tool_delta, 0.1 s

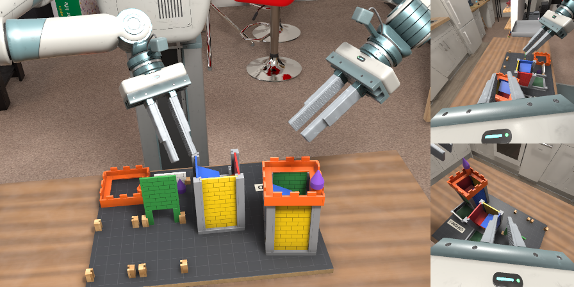R -91 561 779, 35 75 -56, -87 4 -49, 27. L 132 485 735, -74 58 -34, -42 -1 91, 30. Camera 753, -3 57 82, 100 5 0

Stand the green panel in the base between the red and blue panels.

R496512498518503482503 L500500500500500500500
